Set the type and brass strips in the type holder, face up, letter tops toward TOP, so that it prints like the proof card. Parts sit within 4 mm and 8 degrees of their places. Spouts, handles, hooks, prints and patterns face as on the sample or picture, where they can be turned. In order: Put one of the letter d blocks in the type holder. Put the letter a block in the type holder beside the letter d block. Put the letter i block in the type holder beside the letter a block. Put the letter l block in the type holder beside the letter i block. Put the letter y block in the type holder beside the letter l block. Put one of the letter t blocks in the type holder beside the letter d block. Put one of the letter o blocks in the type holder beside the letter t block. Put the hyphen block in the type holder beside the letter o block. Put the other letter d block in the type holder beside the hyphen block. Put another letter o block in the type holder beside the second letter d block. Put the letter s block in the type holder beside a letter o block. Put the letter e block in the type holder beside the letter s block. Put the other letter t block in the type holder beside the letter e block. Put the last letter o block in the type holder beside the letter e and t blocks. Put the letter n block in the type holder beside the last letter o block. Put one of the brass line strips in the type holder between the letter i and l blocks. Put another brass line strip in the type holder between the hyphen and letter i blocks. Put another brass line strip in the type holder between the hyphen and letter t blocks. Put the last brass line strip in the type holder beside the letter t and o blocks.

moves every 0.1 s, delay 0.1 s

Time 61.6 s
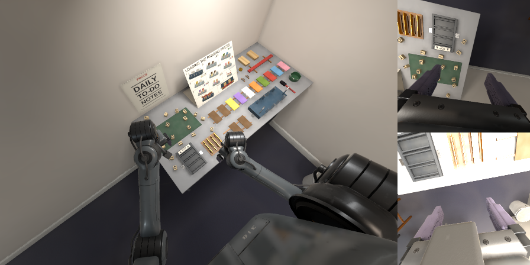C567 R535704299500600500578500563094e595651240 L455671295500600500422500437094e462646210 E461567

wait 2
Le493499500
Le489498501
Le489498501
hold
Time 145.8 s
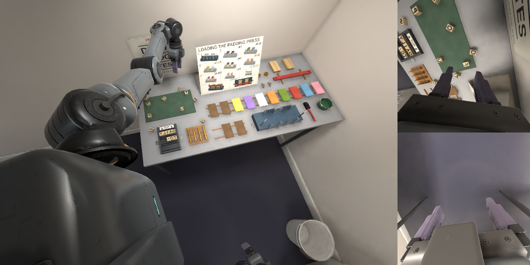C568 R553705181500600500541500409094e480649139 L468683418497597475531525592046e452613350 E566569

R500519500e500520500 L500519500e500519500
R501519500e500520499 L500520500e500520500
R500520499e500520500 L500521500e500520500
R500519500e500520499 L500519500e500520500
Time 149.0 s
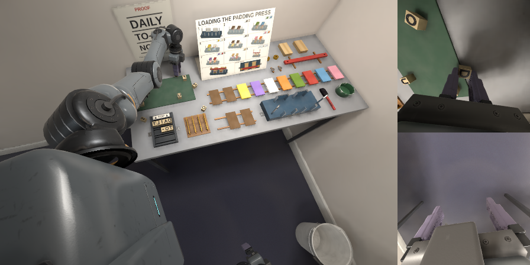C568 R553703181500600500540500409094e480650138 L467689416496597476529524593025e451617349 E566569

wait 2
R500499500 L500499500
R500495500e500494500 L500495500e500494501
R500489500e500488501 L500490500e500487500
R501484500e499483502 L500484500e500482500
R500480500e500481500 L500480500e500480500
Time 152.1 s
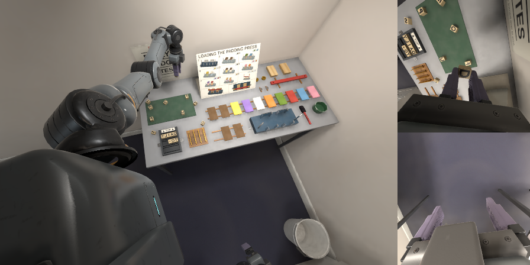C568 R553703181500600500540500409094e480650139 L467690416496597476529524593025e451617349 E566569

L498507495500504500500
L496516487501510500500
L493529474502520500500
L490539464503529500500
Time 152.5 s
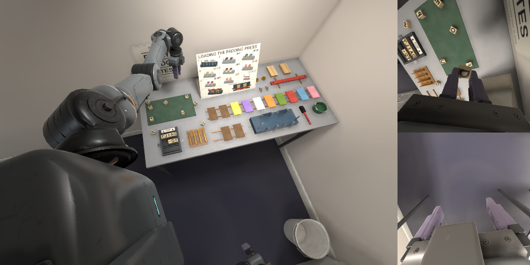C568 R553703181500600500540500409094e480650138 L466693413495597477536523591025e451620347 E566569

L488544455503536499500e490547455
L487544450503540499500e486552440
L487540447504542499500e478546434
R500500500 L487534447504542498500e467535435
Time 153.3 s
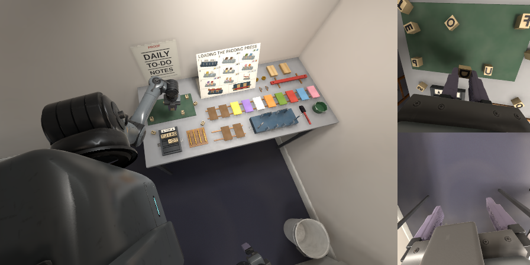C568 R553703181500600500540500409094e480650138 L456724371487599503599513503025e427650302 E566569

L490511447500542495500
L491509446500542495500
L490506446499543495500
L490504447499542495500e455463493
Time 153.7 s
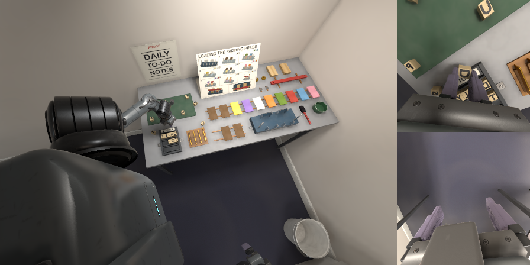C568 R553703181500600500541500409094e480650138 L451729347498600509581507442025e397639291 E566569

L491502453498538495500e466468495
L492501459498533496500e476473499
L494500472499523498500
L496500483499514499500
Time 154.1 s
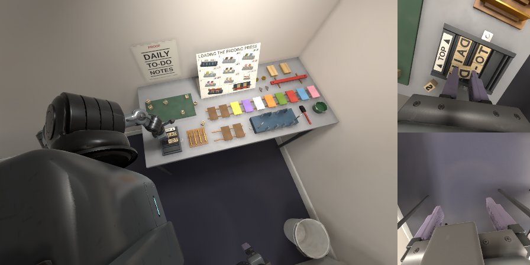C568 R553703181500600500541500409094e480650138 L447731325508600504535501406025e381625288 E566569

L499500492
L500500499500502500500
hold
hold
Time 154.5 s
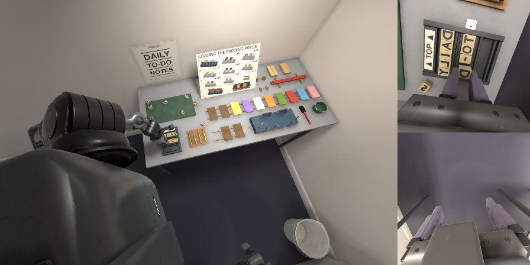C568 R553704181500600500540500409094e480650139 L446731321510600502523500403025e379622289 E566569

L500505501
L500510501500499500500
L501511501
L502511501
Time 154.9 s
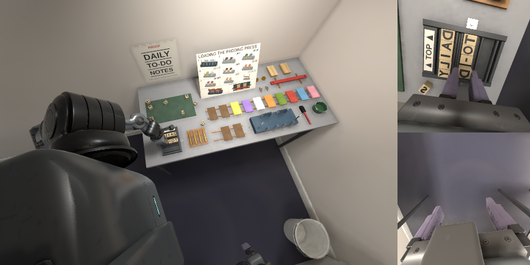C568 R553704181500600500540500409094e480650139 L446733321510600502523500403025e380623290 E566569

L501509501
L501507500
L500505500
L500503501
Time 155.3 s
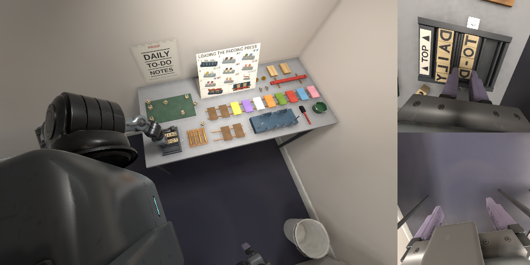C568 R553703181500600500541500409094e480650139 L446737321510600502523500403025e382625290 E566569

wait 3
L500500500
L500500500500500500510
L500500500500500500507
hold
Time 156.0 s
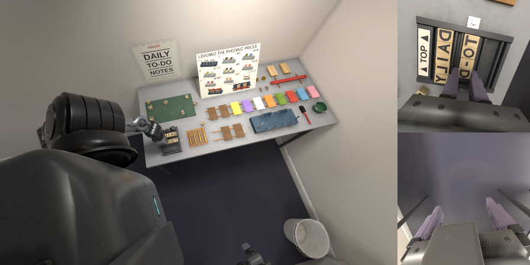C568 R553704181500600500541500409094e480650139 L446738321510600502523500403025e382625290 E566569

hold
L500496500e499500496
L500489500
L500487503500498500514
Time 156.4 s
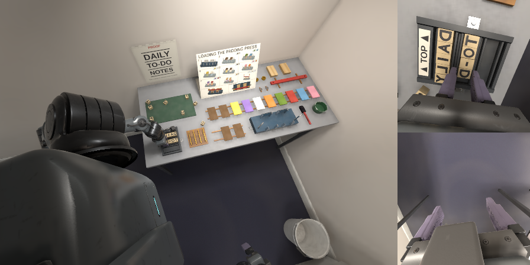C568 R553703181500600500540500409094e480650138 L446737321510600502523500403032e382625290 E566569

L499489509500493500500
L499493517500486501500
L498498527500476501500e510513496
L497500537499468501500e517520496
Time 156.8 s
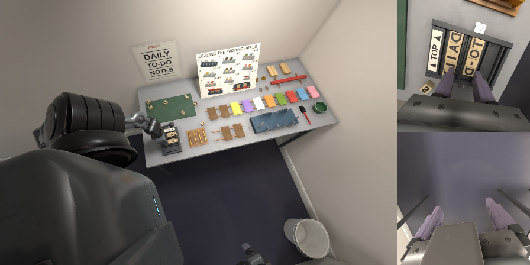C568 R553703181500600500541500409094e480650138 L446732325509600503534500406046e381625289 E566569

L496500544499462501500e523524501
L496500548499459502500e528525506
L496500548498458502500e532525511
L497500547498459501500e533522515
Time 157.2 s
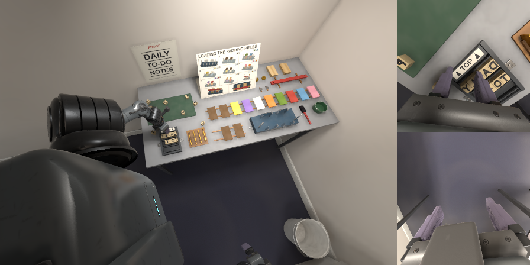C568 R553703181500600500540500409094e480650138 L444732344504600506579500438046e391634289 E566569

L496500547499459501500e534520519
L496500548499458501500e536516523
L497500548498458500500e536512527
L497500548498458500500e535507530
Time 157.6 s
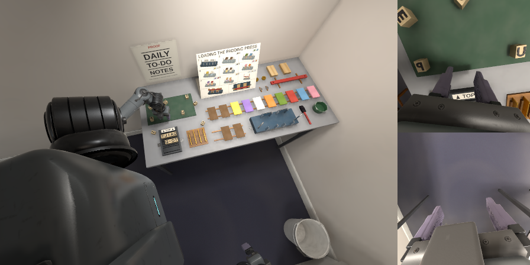C568 R553703181500600500541500409094e480650138 L443732365500600504600500498046e406643297 E566569

L496501547499459500500e533503532
L496501544499461500500e529498532
L497500540499465500500e524494530
L497500532500473500500e517493524
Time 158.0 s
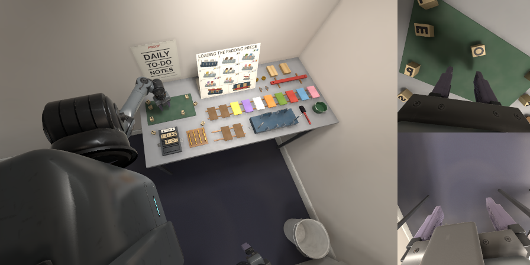C568 R553703181500600500541500409094e480650138 L442733385500600500582500557046e421645312 E566569

L498500521500482500500
L498500511500490501500
hold
hold
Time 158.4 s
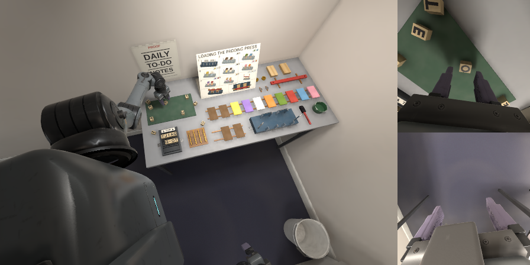C568 R553703181500600500540500409094e480650138 L441733395500600499561500579046e427642320 E566569

hold
L500505500501500500490
L500510501501499500500
L500512500
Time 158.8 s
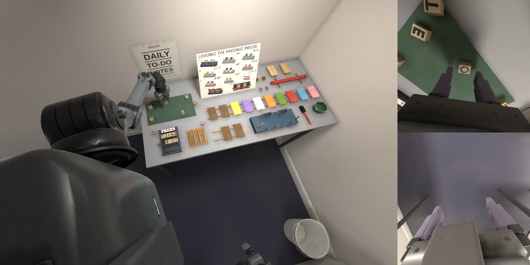C568 R553703181500600500540500409094e480650138 L441734395500600500561500580046e427642320 E566569

L500510500
L500506501
L500503500
hold
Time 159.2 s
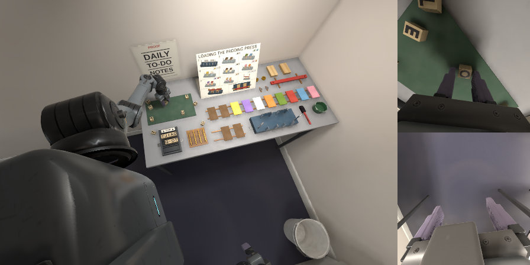C568 R553703181500600500541500409094e480650138 L441738395500600500560500580036e428641321 E566569

hold
L499500500500500500478
hold
hold
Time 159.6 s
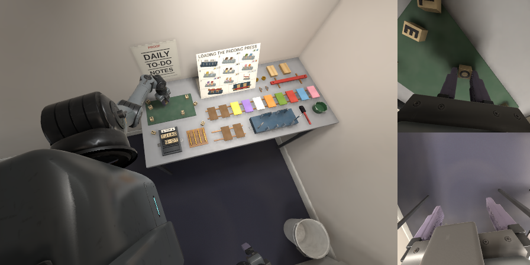C568 R553703181500600500540500409094e480650138 L441739395500600500560500580026e428641321 E566569

hold
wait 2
L501491501
L501482500
L500481495500504500500
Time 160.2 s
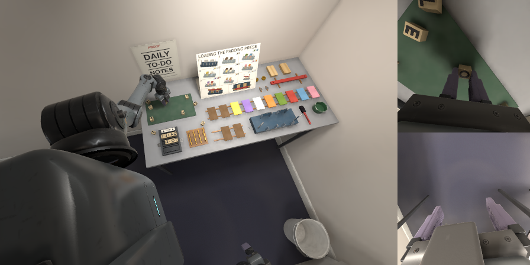C568 R553703181500600500540500409094e480650138 L441737396500600501560500580025e427642321 E566569

L500485488500510500500
L499491477499519500500
L500496468499527500500e486508476
L500500459499535499500e480507470
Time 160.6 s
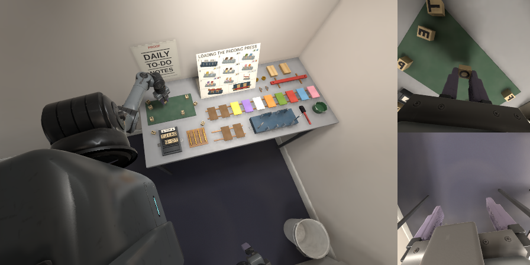C568 R553703181500600500540500409094e480650138 L441730390499600501572500569025e423644315 E566569

L501501452499540499500e474503469
L500501451499542500500e470498469
L500501451499543500500e469495471
L501500451499542500500e468491472
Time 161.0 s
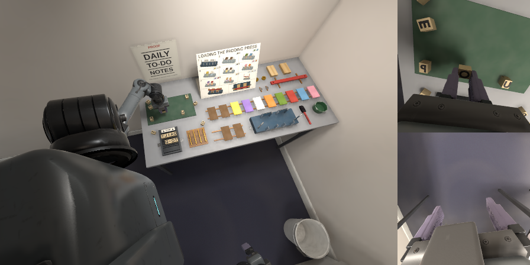C568 R553703181500600500541500409094e480650138 L441730371500600501598500518025e413645301 E566569

L501501450499542500500e467487474
L500501451500543500500e467484477
L500501451500542499500e468481479
L500502451499542499500e470478484
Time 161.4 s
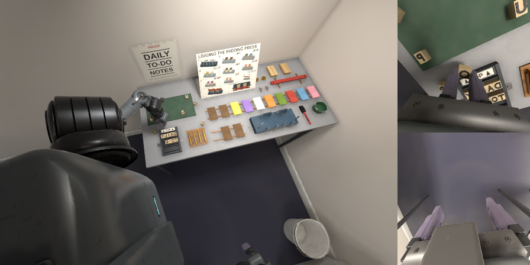C568 R553703181500600500540500409094e480650138 L441730349499600500589501454025e398640290 E566569

L500502453499541500500e472477489
L501501457500537500500e475478494
L501501463500532499500e480480497
L500500474500523500500
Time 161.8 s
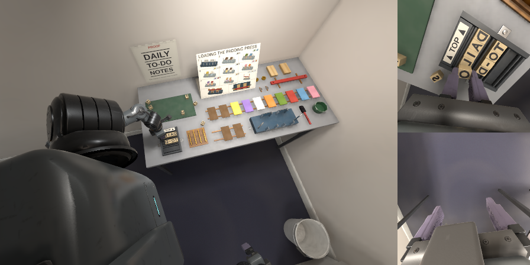C568 R553703181500600500540500409094e480650138 L441730328499600500546500411025e386630284 E566569

L500500485500514500500
L500500493
L500500498500502500500
hold
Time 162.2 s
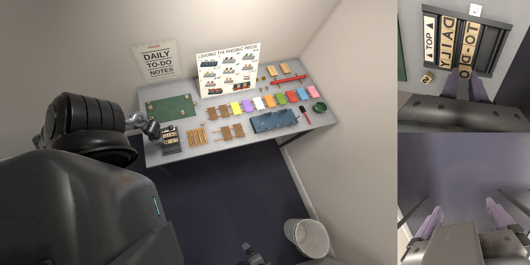C568 R553703181500600500541500409094e480650138 L441731320500600500523500403025e381625285 E566569

hold
hold
hold
L499505501
L498510501
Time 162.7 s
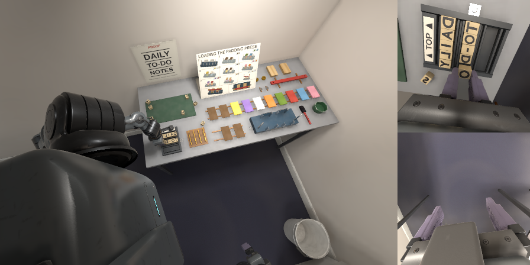C568 R553703181500600500540500409094e480650138 L441731320500600500522500403025e381625285 E566569

L500512500
L501511500
L501509501e505505498
L501507500500499500500
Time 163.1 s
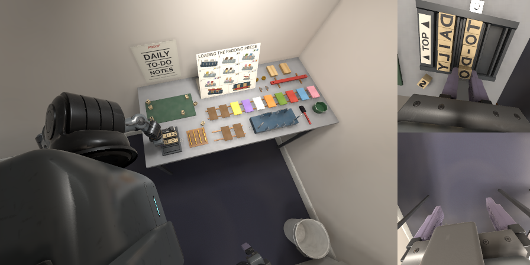C568 R553703181500600500540500409094e480650138 L441735320500600500522500403025e383627286 E566569

L501506500
L500504500
hold
hold
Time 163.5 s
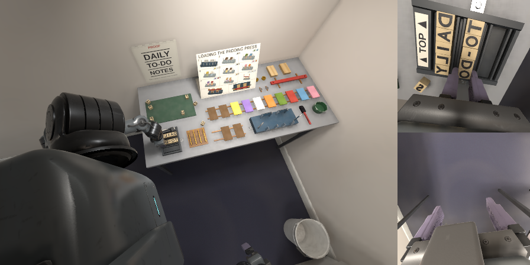C568 R553704181500600500541500409094e480650138 L441738320500600500523500403025e384628285 E566569

L500500500500500500510
L500500500500500500507
hold
hold
L500499500
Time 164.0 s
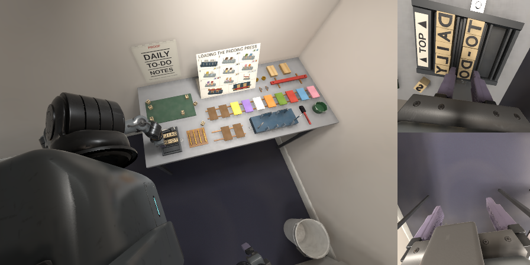C568 R553703181500600500540500409094e480650138 L441738320500600500523500403034e384628285 E566569

L500493500
L500486501500499500514
L499486501500496500500
L498491502500490500500
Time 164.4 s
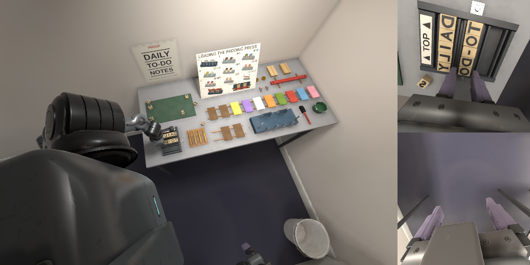C568 R553703181500600500541500409094e480650138 L441734320500600500525500403032e383627285 E566569

L497496503499479500500e505507483
L496499504499470500500e510512476
L495500505500462500500e513514473
L494500507500457500500e516515471
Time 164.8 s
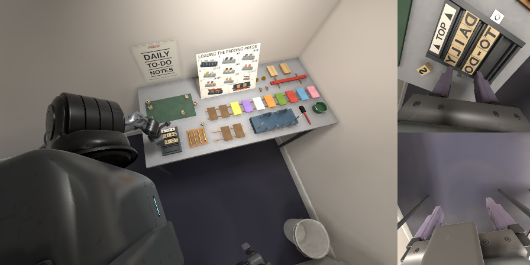C568 R553704181500600500540500409094e480650139 L440732322500600499557499418046e385629278 E566569

L493500507500456500500e520516472
L494500507500456501500e523516474
L494500507500455501500e525516476
L494500508500455500500e527515479
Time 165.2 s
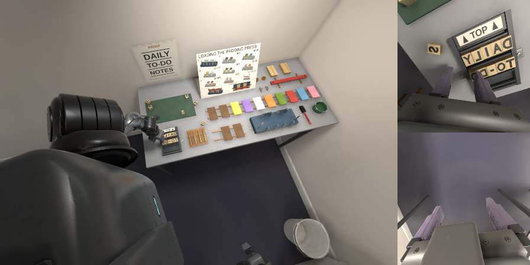C568 R553703181500600500541500409094e480650138 L437732325500600500596500473046e393636266 E566569

L493500508500455500500e529515481
L493500507500456501500e530515483
L494501507500456501500e532514486
L494500507500455500500e533513488
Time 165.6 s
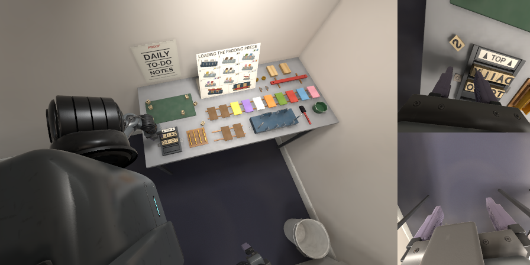C568 R553703181500600500540500409094e480650138 L434732328500600500591500540046e406643258 E566569

L494500507500455500500e533511490
L493500507500456501500e527509495
L493500507500456501500e517506500
L493500508500455501500e512504502
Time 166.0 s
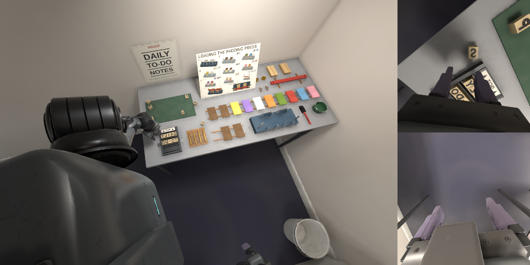C568 R553703181500600500540500409094e480650138 L431732331500600500545500589046e420648254 E566569

L493501508500455501500e510504503
L494501507500456500500e509504504
L493500507500456500500e512505503
L493500508500455500500e513504503
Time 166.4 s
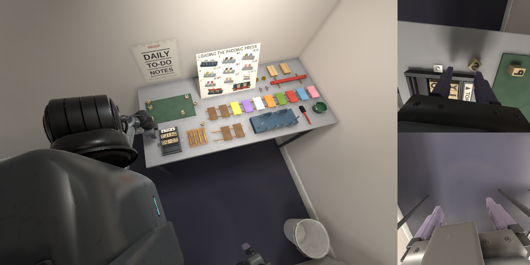C568 R553703181500600500540500409094e480650138 L428733334500600500478500598046e425650255 E566569

L494501508500455500500e510504504
L494501507500456501500e508503505
L494500506500460501500e510503504
L495500505500466500500e508502503
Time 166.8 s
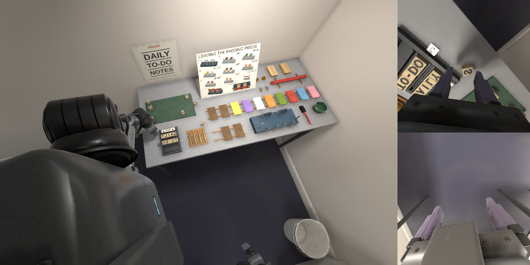C568 R553703181500600500540500409094e480650138 L425733338500600500422500562046e431652257 E566569

L497500504500476500500e505501503
L497500503500486500500e504501501
L499500502500494500500
L500500500500498500500
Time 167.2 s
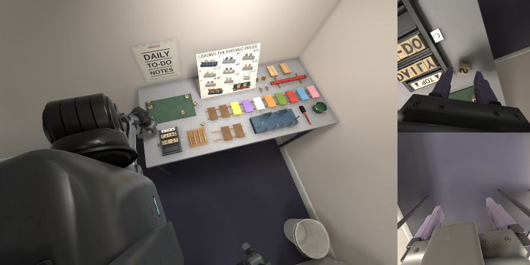C568 R553703181500600500541500409094e480650138 L424733339500600500406500534046e434653258 E566569

hold
hold
L500506499500500500490
L500513499
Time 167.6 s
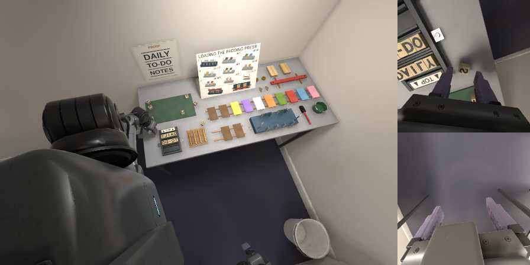C568 R553703181500600500540500409094e480650138 L424733339500600500406500533046e434653259 E566569

L499514500501500501500
L499512501
L500508500
L501504500
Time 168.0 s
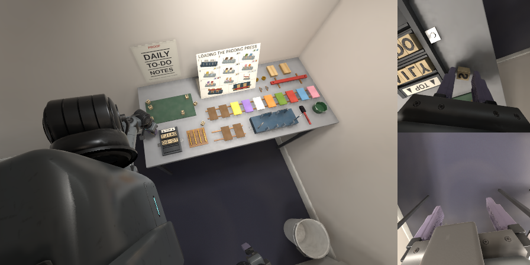C568 R553703181500600500541500409094e480650138 L424739339499600500406499533036e429652258 E566569

L500502500
hold
L500500500
L501500500500499500478
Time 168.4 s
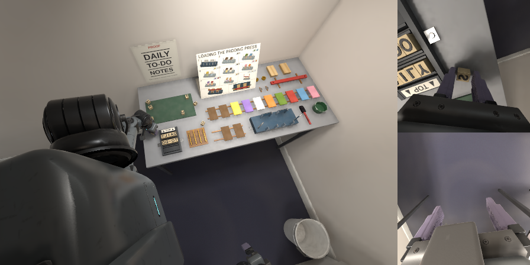C568 R553703181500600500541500409094e480650138 L424740339499600500406499533036e428652259 E566569

hold
L500500500
hold
hold
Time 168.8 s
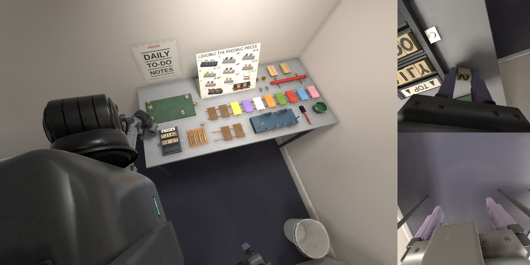C568 R553703181500600500540500409094e480650138 L424740339499600500405499532026e428652259 E566569

hold
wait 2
L500490500
L500481500500501499500
L501479499500505499500
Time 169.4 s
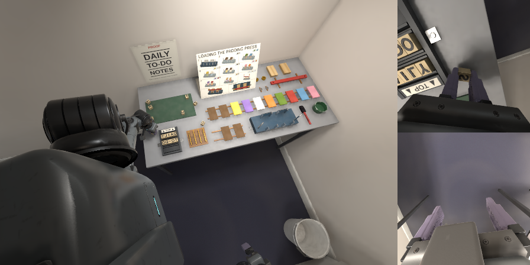C568 R553703181500600500540500409094e480650138 L424738339499600501405499532025e429652258 E566569

L502481498500509500500e505501500
L503488495499518501500e491499500
L504495493499527500500e483497500
L506498492500535500500e477495498
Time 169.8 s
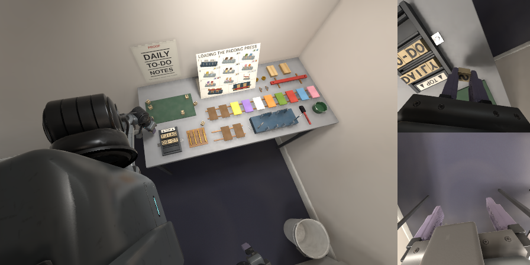C568 R553703181500600500540500409094e480650138 L425730338499600501412499547025e431652257 E566569

L508499491500540500500e472492497
L508501489499541499500
L508501490499541499500
L508500490500541500500
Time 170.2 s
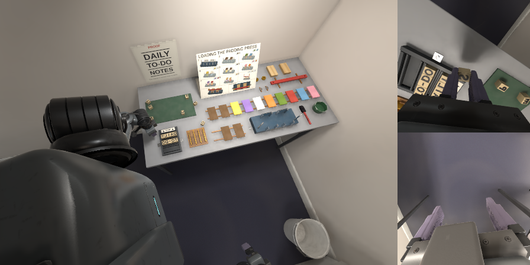C568 R553703181500600500541500409094e480650138 L428730334500600500452500588025e419649257 E566569

L508500490500541500500
L507500489500541499500e471487504
L507500490500542499500e473486506
L508500490500542500500e474485509
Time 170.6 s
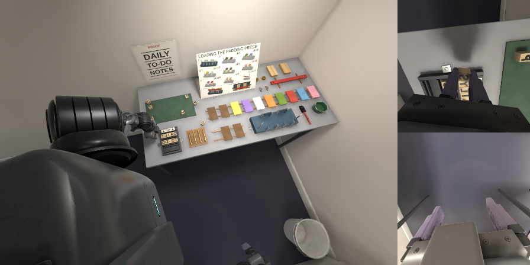C568 R553703181500600500540500409094e480650138 L431730329500600500513500599025e405643258 E566569

L508500490500541500500e474485512
L507500490500541500500e480488510
L507500490500541500500e482488511
L508500490500541500500e480486516
